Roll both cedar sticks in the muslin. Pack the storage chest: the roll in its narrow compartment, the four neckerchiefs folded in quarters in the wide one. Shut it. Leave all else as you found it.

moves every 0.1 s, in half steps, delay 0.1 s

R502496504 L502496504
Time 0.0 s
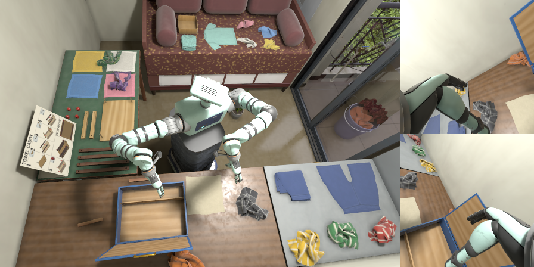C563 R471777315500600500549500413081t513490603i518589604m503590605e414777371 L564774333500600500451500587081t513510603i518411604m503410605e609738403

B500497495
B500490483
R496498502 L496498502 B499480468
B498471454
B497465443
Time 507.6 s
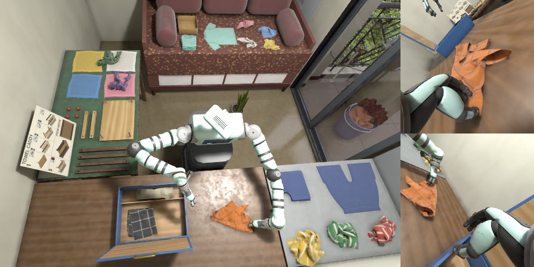C563 R515842311509598485550482416040t512513604i518566606m503566605e433797371 L625893282498600500600502508023t513479604i518443605m503444605e648837352

L496500504t500495500i500504500m500505500
Li500504500m500505500
L496500504t500495500i500504500m500505500
L496502504t500495500i500505500m500506500
L496500504t500495500i500505500m500506500
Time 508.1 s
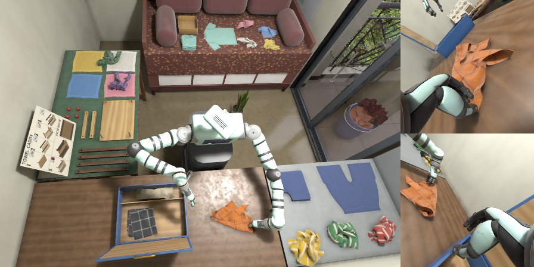C563 R515842311509598485550482416040t512513604i518566606m503566605e433797371 L624893282498600500600502508008t512472605i518450605m503453606e648837352

L496500504t500495500i500505500m500506500
L496502504t501494500i500505500m500506500
L496502504t501494500i500505500m500505500
L496502504t501497499i500506499m500504499
Li500506498m500503498
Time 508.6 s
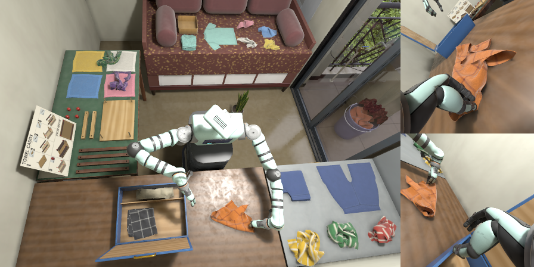C563 R515842311509598485550482416040t512513604i518566606m503566605e433797371 L623893282498600500600502509000t512469606i518456606m503459607e648837352

L498502504t501487496m501505497
Lt502480494i499508497m501507497
Lt502476492i498511496m501508496
hold
Lm501509495
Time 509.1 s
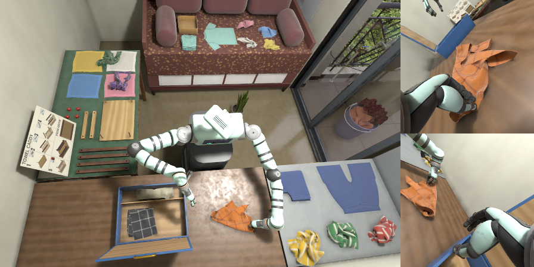C563 R515842311509598485550482416040t512513604i518566606m503566605e433797371 L622893282498600500600502508000t512469606i517458605m503459607e648838352

Lt503477491
L500498504
L500492504
L500484504
L498474504
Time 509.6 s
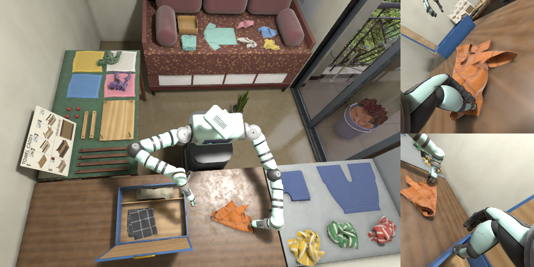C563 R515842310509598485550482415040t512513604i518566606m503566605e433797371 L622892282498600500600502508000t513467606i517462604m506458607e649837352

L498472506
L498474506
L498480506
L498486504
hold
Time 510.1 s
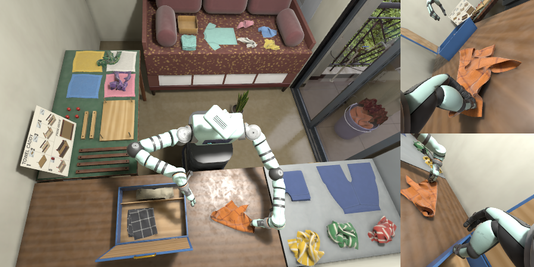C563 R515842310509598485550482416040t512513604i518566606m503566605e433797371 L621887282498600500600502509000t513467605i517461604m506459607e651835353

hold
L500496504
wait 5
R504498502502502498500 L494480506
R506498502504506494500 L487460509500498500500
R508500500505508490500 L483440513500496502500
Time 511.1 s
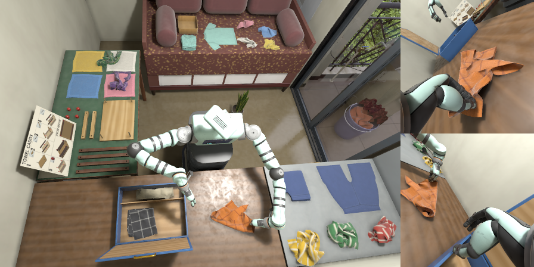C563 R516842310510598486549483415040t512513604i518566606m503566605e433797370 L620884282498600500600502509000t513467605i517461604m506459607e652834354

R510502501505508488500 L477424517500496502500
R510502501505508488500 L475418517500496502500
R510502499507508486500 L475420517500496502500
R512502499507510486500 L477420519500494502500e514458505
R516502499505510486500 L481418519502490504500
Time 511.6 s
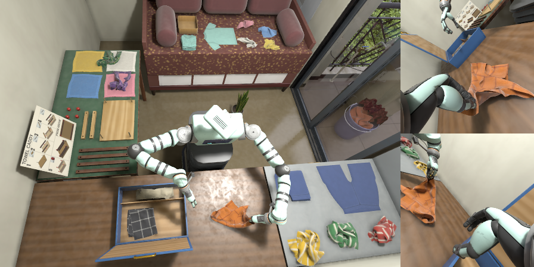C563 R519844310521597490540482410040t512513604i518566606m503566605e433798369 L614864286497600499599503513000t513467605i517461604m506459607e659826356

R518504499507510486500 L483416521500488504500
R518504497507510484500 L485418523500486504500
R518504497507510484500 L485418523500486504500
R520504497507512486500 L485418523500486506500
R518504497507512486500 L485418523500486506500
